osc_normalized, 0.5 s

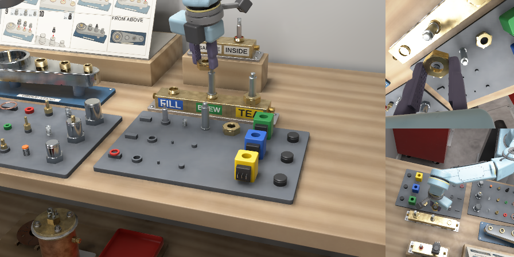R 634 -395 133, 16 -6 -98, -37 -93 0, 30. Camera -237 -680 496, 82 31 -49, 34 -94 -3

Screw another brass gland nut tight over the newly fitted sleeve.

[0.062, 0.034, -0.022, 0.000, 0.000, 0.000, 0.43]
